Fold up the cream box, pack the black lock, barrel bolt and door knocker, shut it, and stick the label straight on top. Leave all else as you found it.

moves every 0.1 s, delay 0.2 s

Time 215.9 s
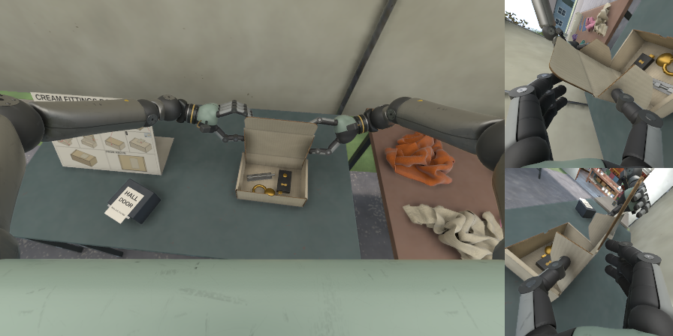C560 R551652358407533485467442575053t500462645i523532647m500533647r477532647e613576298 L496641362596528493471591471071t500546645i523456647m500456647r477457646e400571305 E500560

R499503494501501495500t500507499m500497500 L502503482526509502500t500496500i500500499m500503500r500503500
R499502495502501496500 L503504482526508507500t500494500i500503500e493485499
R498501496502501497500 L504505483526506511500t500486499i500508500m500506500r500507500e490483497
R498501496502501497500 L504507483526505512500t500478497i500515500m500510499r500511499e489485495
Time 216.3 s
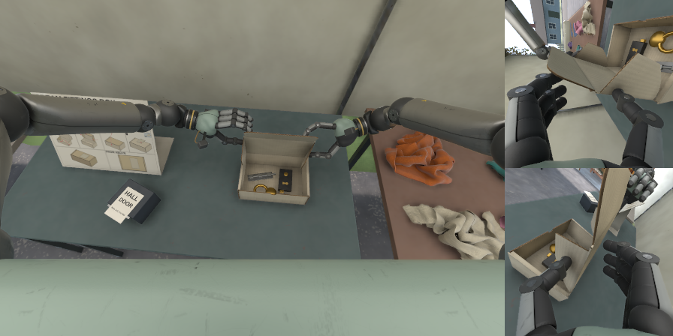C560 R550655355409540486464444575048t500464645i523530646m500530646r477529646e616574296 L496642355593535494465593510069t500545645i523453646m500458647r477458646e397564305 E500560

R498500495503501497500t500506499i500498500m500499500r500498500 L504509484525503514500t500475495i500519499m500513498r500513498e491491495
R499499495504501498500m500499500 L504511486522500517500t500481495i500521498m500513498r500512498e493493496
R499499496504502499500m500498500 L504511487521498519500t500508502i500508500m500499501r500499501e496494498
R499500495504502499500t500505500i500498500m500497500r500498500 L503510489521497520500i500501502r500495502e498497499
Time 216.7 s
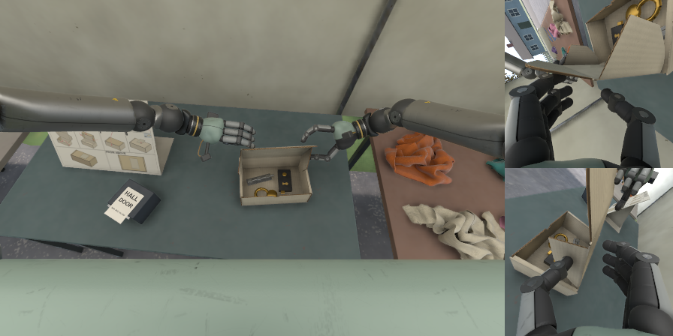C560 R550656353411544489463442573043t500468644i523528646m500529646r477528646e619573294 L498646350584553507449575542033t500522641i523467645m500471645r477471645e392559302 E500560

R499499495505501498500i500498500r500498500 L503509490520496520500t500512504i500499502m500496501r500496502e502497502
R499500494506501496500t500499502i500501501m500501501r500502501 L503509492520495519500t500506501i500500501m500498500r500498500e509498507
R498501493506501495500t500497501i500503501m500503500 L504509492520495518500t500501500i500501500m500501500r500501500e515500511
R498501493506501495500e507493494 L504509492519494518500
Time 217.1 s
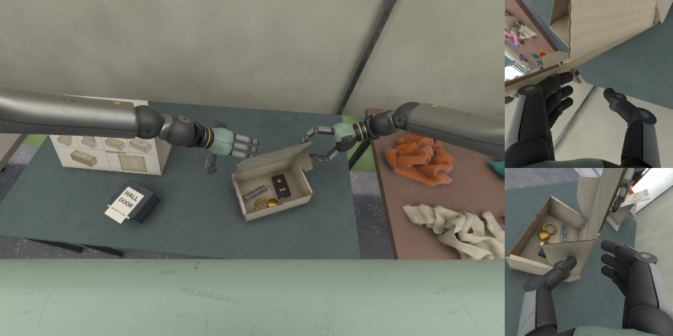C560 R550656352412547493462439570037t500472644i523527646m500527646r477527646e622572291 L499649347568568527431547555048t500533645i523469647m500468646r477467647e391557302 E500560

R498500492508501494500t500497500i500503500m500503500r500502500e508491494 L502509491516496515500t500501500i500499500m500499500r500499500e516511510
R497501491510499492500r500502500e508490494 L499509489508502506500i500498500m500499500r500499500e501515498
R495503489512498490500t500497500i500502500m500502500r500503500e507491495 L496508487501507499500t500502500i500497500m500498500r500498500e489513491
R492503488513497489500t500497500i500503500m500503500r500503500 L494508486499509497500i500497500r500499500e486510489
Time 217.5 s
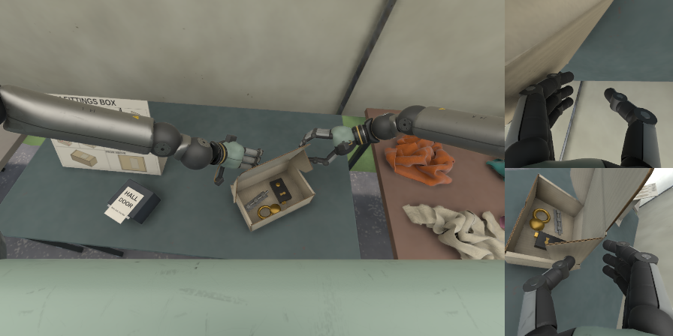C560 R549657349416554500458435563043t500469645i523530647m500530646r477530647e626568287 L499654344550572548421516559048t500534645i523469647m500468646r477468647e396558306 E500560

R492504487512497489500 L494508486499509497500t500502500i500496500m500498500r500498500e487510489
R493505486512497489500t500496500i500502500m500504500r500503500 L494507486498509497500e489508490
R496506488511497490500t500497500 L494507487497509498500t500503500i500497500m500497500r500497500e492503493
R500506493507497491500t500495500i500501500m500504500r500504500 L493510489496508500500t500503500i500496500m500497500r500497500e497501497
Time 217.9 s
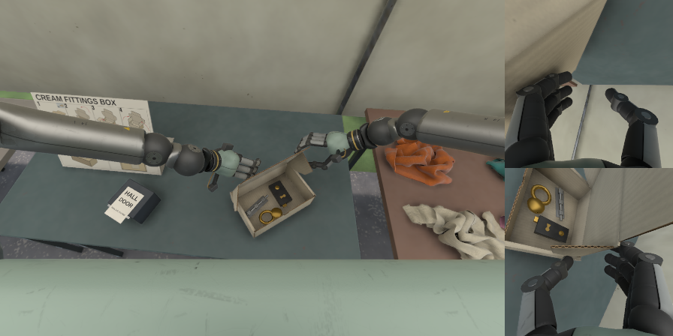C560 R547659345426566508445432549049t500466645i523536647m500533647r477532647e630564284 L498657339559570539430520569051t500535644i523466647m500466646r477466646e392563301 E500560

R503507497505496492500t500497500i500499500m500502500 L491513491495506502500e499501499
R505508498504496492500t500495500i500500499m500504500r500505500 L491513492494506503500t500504500i500493499m500496500r500496500e501500501
R505508497503496492500t500497500i500497499m500503500r500503500 L491512492494506504500m500498500r500498500e503498503
R504508496503496491500t500495500i500497499m500505500r500505500 L491512491494506504500t500506500i500492499m500495500r500495500
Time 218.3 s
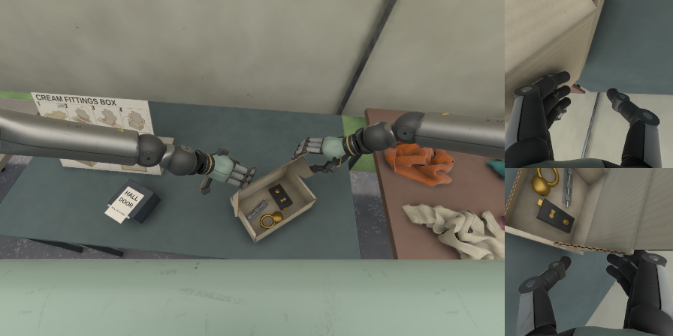C560 R547662343435575512433436537057t500462645i523543647m500536647r477537647e631562284 L494663334562574526439525575058t500538644i523463647m500463646r477463646e389564299 E500560

R504509495504497494500t500497500i500495500m500503500r500503500 L492512491493505501500t500503500i500495500m500498500r500498500
R505511493503500502500t500495500i500497500m500505500r500505500 L494512493493501497500t500505500i500493500m500495500r500495500
R506513491503502509500t500497500i500495500m500503500r500503500 L495513492492499494500t500502500i500496500m500498500r500498500
R507513491503503511500t500494500i500498501m500505500r500505500 L495514492492498492500t500505500i500493500m500495500r500495500
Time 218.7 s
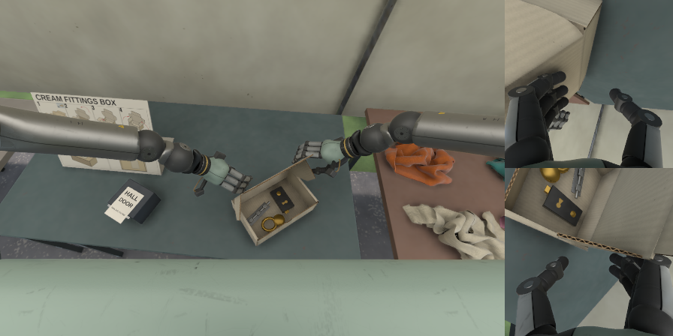C560 R549666342440579513427440532064t500458645i523545646m500540647r477540647e630561285 L491667331562577515443531576065t500542644i523457646m500460646r477460646e390564300 E500560

R507513492503503511500t500497500i500495501m500502500r500502500 L497512494492498492500t500502500i500496500m500498500r500498500
R505512494504503513500t500495500i500497501m500505500r500505500 L498511495493499492500t500505500i500493500m500495500r500495500
R504510495504503514500t500497500i500495501m500502500r500502500 L500510497493499491500t500502500i500497500m500498500r500498500
R504509496504504514500t500495500i500499501m500505500r500505500 L500510497493499491500t500505500i500494500m500495500r500495500
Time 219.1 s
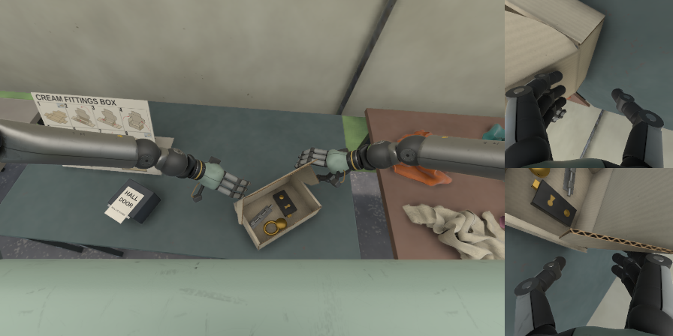C560 R551671339429568519439427532073t500454645i523548646m500544647r477544647e633567279 L489673329570571508446546570072t500545644i523452646m500456646r477456646e388569297 E500560

R503507496504503512500t500495500i500501501m500505500r500505500 L500507498494500493500t500506500i500494500m500495500r500495500
R502504496i500501500 L500504498497500496500
Li500495500
Ri500499500 Li500496501
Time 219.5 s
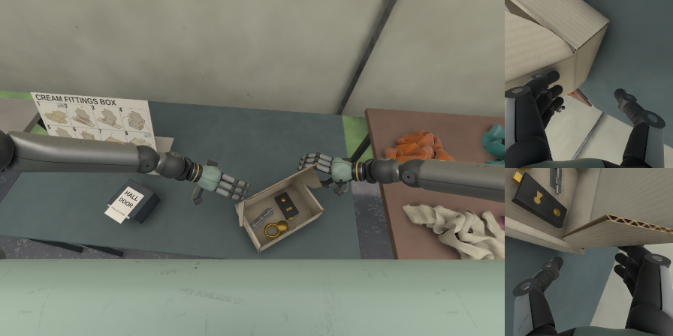C560 R552674338419553525455416530084t500449645i523550647m500550647r477550647e633576274 L489677328578562502451559564083t500551645i523447646m500450647r477450647e388575295 E500560

Ri500499500 L500499498i500497501
R501499501501499500500 L497499498
R504499507503497501500 L489499498499498499500i500501500
R506499512505495501500 L480500497498496498500i500502500
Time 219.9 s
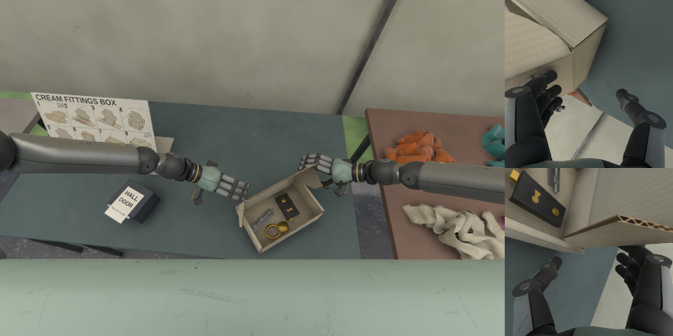C560 R552674338419553525455416530085t500448645i523551647m500551647r477551647e633576274 L489677328578562502451559565085t500552645i523445647m500449646r477449647e388576295 E500560

R509499516506493501500 L472500496497495497500i500504499
R513499519508491501500i500499499 L466500493496494496500e482497482
R520498518509489501500 L462500486495493495500e478496477
R525497516510488501500i500501500 L461500479495492495500i500501500e476497472
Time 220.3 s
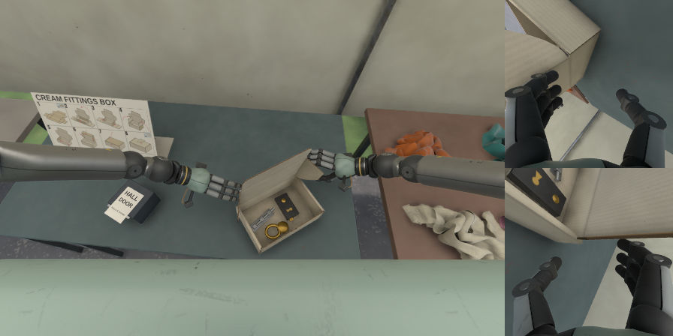C560 R556675345416549521454413518085t500448645i523550647m500551647r477551647e630577279 L478677326580559505449564558086t500553645i523448647m500449646r477449647e381575288 E500560

R529497513510488501500 L462500472494492494500e476501466
R528498505510487502500t500501500i500499500 L472500467494492494500i500501500m500501500r500501500e478504463
R521501490511487502500t500504500i500497500m500498500r500498500 L494501464495491495500t500496500i500503500m500503500r500503500
R516504477511487501500t500501500i500499500m500499500r500501500 L513501460495491495500t500499500i500501500m500501500r500501500
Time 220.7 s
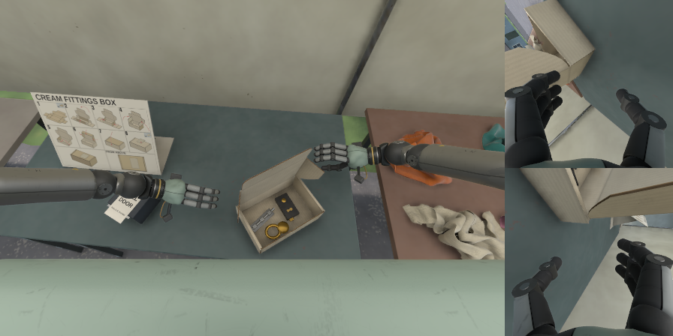C560 R567674351412545513454411498085t500448645i523551647m500551647r477551647e626579283 L464677317584554509449572547086t500553645i523449646m500449646r477449647e373574278 E500560

R513505469511486501500r500499500 L524501458494492494500t500499500
R510505465511486502500 L527501458494492494500
R509505464511486502500 L527501457494491494500
R507505465511486502500 L527501456494491494500e504518491
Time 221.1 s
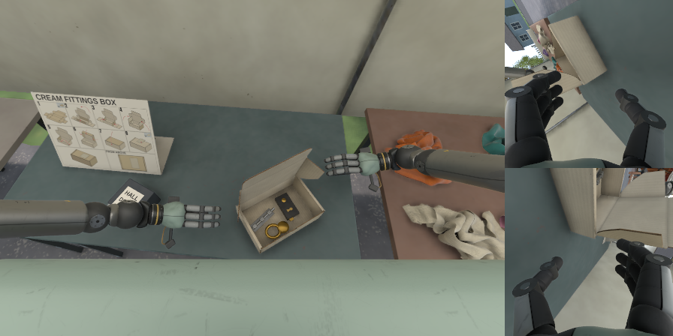C560 R574676338409541500460413472083t500449645i523549647m500550647r477550647e626580283 L471677298587547517450580532083t500552645i523450646m500451646r477451647e368579266 E500560

R503504468510488501500 L527501456494492494500
R496504471507491501500 L528501461495492495500
R487503478 L528501472496493496500
R479502484501499500500 L528500486497496497500
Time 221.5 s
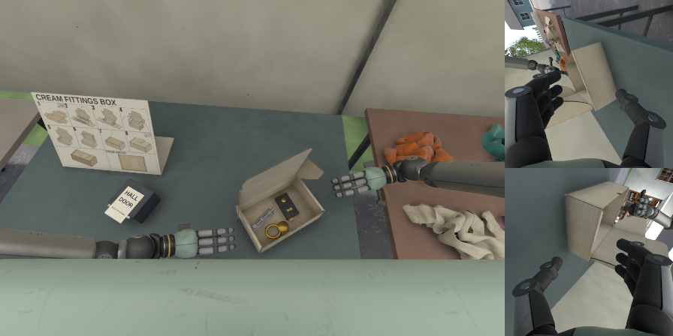C560 R576678324409540490469417453083t500449645i523549647m500550647r477550647e628579282 L483678280587542524453587518083t500552645i523450646m500451646r477451647e371589261 E500560

R476502486 L528500501
R477502487 L527500511
R480501490e501500499 L522500512e514511514
R486500492e501501497 L515499508500499500500e511507511
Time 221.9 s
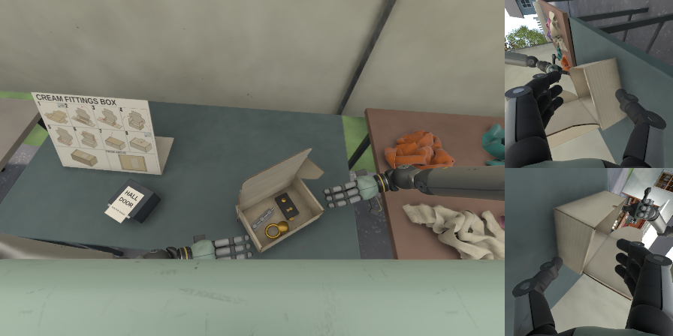C560 R567679319409540489469418452083t500449645i523549647m500550647r477550647e628577282 L494678279588540526455588514083t500552645i523450646m500451646r477451647e375595263 E500560

Re501501498 L507499503
R498499497
hold
hold
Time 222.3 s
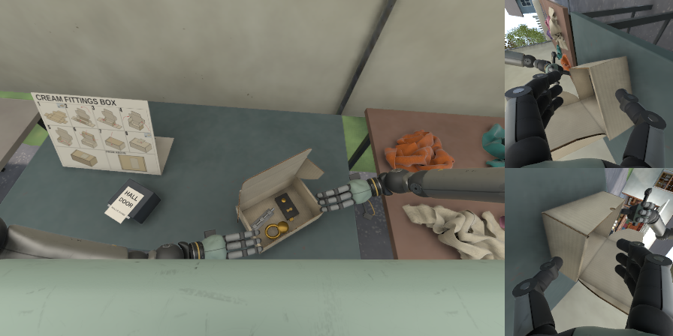C560 R563679316409540489469418452083t500449645i523549647m500550647r477550647e629577281 L500678281587540527455588513083t500552645i523450646m500451646r477451647e379599266 E500560

R500499500
hold
R500499500
L499500499
hold
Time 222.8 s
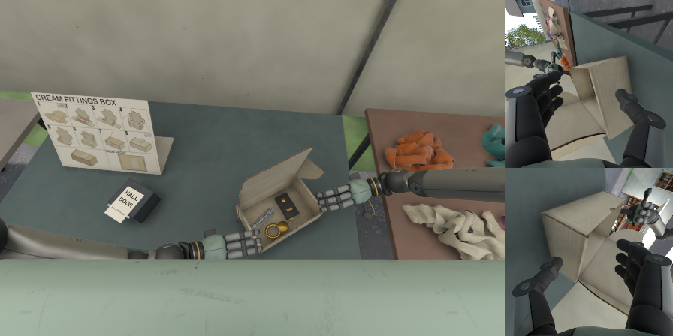C560 R562679316409540489469418452083t500449645i523549647m500550647r477550647e629577281 L500678282587540527455588513083t500552645i523450646m500451646r477451647e379599266 E500560

hold
R492501498500499500500 L504501505
R485502497500498500500e496505502 L509502510501500500500
R485502497 L510502511
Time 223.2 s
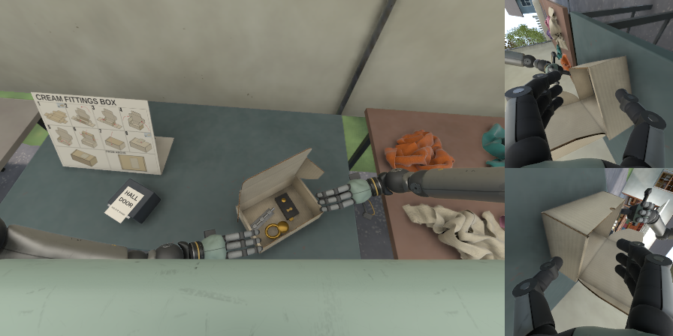C560 R562679316409540489469418452083t500449645i523549647m500550647r477550647e629577281 L500678282587540527455588513083t500552645i523450646m500451646r477451647e379599266 E500560

R490501496 L509501507
R492500496 L507500504
R493499496 L505499503
R495499498 L502499505
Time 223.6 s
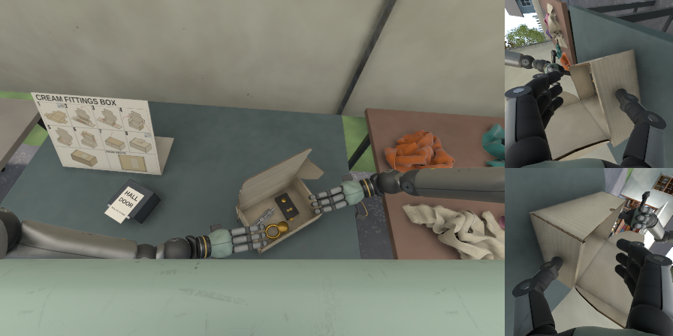C560 R557681315409540488470418452083t500449645i523549647m500550647r477550647e628579281 L504679286587540527455588514083t500552645i523450646m500451646r477451647e382601269 E500560

R496499500 L499499509501502499500
R496499504499502501500 L496499518502504499500t500499501
R496499507498503501500t500502501 L493499525502505499500
R496499509498504501500 L491498532502507499500t500498501
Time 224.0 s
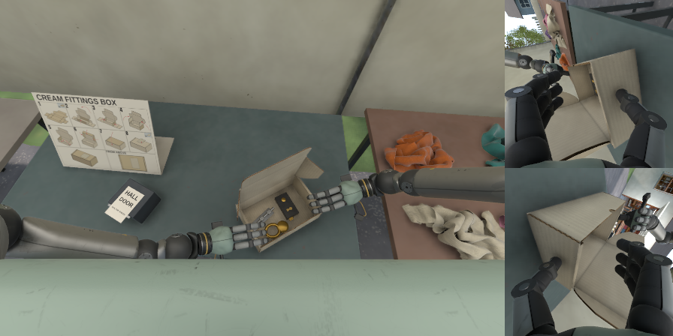C560 R556681316409541489469418452085t500447645i523549647m500550647r477550647e628579282 L503679290588541525455588515084t500553644i523450646m500451646r477451647e382599272 E500560

R495499510498505500500 L489498538503509499500t500497501
R494499511498505500500t500503500 L488498543503510499500t500496501e505484524
R492499513497505501500 L488497546503510499500e509485526
R491499514497506501500 L489497548503511499500
